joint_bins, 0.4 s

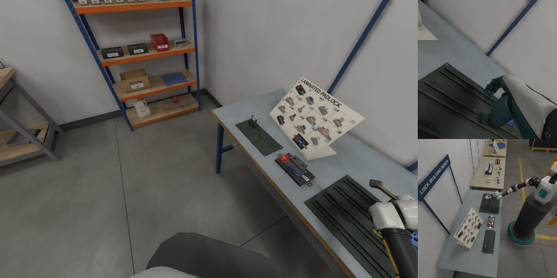R joints 2 43 88 5 -61 57, 448 -578 76, 10 -13 -99, 66 -74 16, 44, tips 15 17 124, 24 76 125, 6 77 125, -10 40 66, -21 39 60. Torso joints 441. Base. Camera 68 15 691, 66 19 -73, 26 -96 0

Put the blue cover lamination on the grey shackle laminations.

93 166 104 147 182 153 118 128 128 128 128 128 128 128 128 128 128 128 128 128 128 128 128 128 128 128
